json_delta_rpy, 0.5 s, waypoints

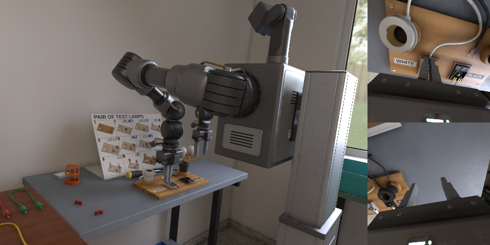R 481 -218 97, 0 0 -100, -1 -100 0, 60. L 412 81 40, 1 0 -100, -1 -100 0, 4. Base. Camera -284 787 403, 66 -74 -12, -73 -67 9

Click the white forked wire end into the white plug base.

{"right": {"position": {"x": 0.2, "y": 0.1, "z": -0.3}}, "left": {"position": {"x": 0.0, "y": 0.1, "z": -6.9}, "rotation": {"roll": 0.0, "pitch": -0.1, "yaw": 0.0}, "grip": 0.00}}
